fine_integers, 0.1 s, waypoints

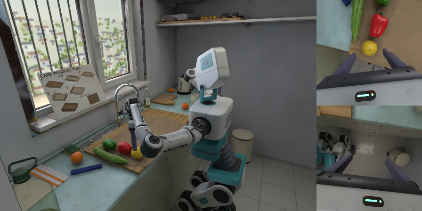R 138 -506 213, 0 0 -100, 0 -100 0, 128. L 376 360 134, 0 0 -100, 43 -90 0, 105. Base. Camera -258 1123 761, 49 -79 -37, -86 -52 -3
13795,-50638,21252,31412,-9,-5,12800,37613,35992,13434,30611,6917,-36,10501,0,0,0

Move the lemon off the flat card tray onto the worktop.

13750,-50693,21205,31412,-6,-5,12800,38016,35826,7320,30612,6911,-33,9487,-4,0,0
